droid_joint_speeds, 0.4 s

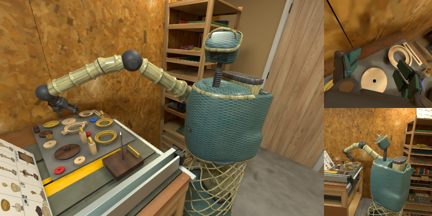R joints 126 -6 -12 62 -25 -78 114, 908 -369 955, -21 -60 -77, -94 34 0, 94. Torso joints 475. Base. Camera 658 668 1401, -34 -84 -41, -93 36 4

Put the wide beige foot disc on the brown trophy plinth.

[0.05, -0.02, 0.02, 0.09, -0.05, 0.13, -0.10, 0.16, 0.000, 0.000, 0.000, 0.000]
